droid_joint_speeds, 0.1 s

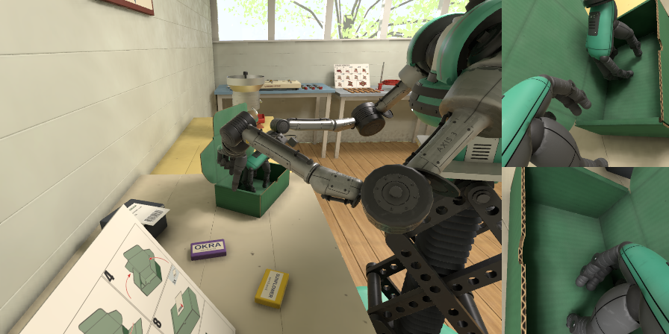R joints 37 15 -41 77 41 -61 -17, 531 -26 18, -3 -4 -100, 66 75 -5, 34, tips 15 21 125, 23 68 125, 7 72 125, -10 40 66, -21 39 60. L joints 34 33 -27 91 68 -67 -48, 542 146 126, 19 -6 -98, -39 91 -13, 63, tips 15 -8 124, 24 -85 125, 6 -85 125, -10 -41 66, -21 -39 60. Torso joints 306. Base. Camera 252 805 470, 32 -86 -40, -94 -34 -1

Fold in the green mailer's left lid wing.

[0.00, 0.00, 0.00, -0.01, 0.00, 0.00, 0.00, 0.47, 0.000, 0.000, 0.000, 0.000, 0.014, -0.001, 0.000, 0.000, 0.000, 0.000, 0.000, 0.000, 0.000, 0.000, 0.000, -0.15, 0.06, 0.18, 0.13, -0.14, 0.12, 0.62, 0.35, 0.000, 0.000, 0.000, 0.000, 0.000, 0.000, 0.000, 0.000, 0.000, 0.000, 0.000, 0.000, 0.000, 0.000, 0.000, 0.000, 0.000, 0.000, 0.00]
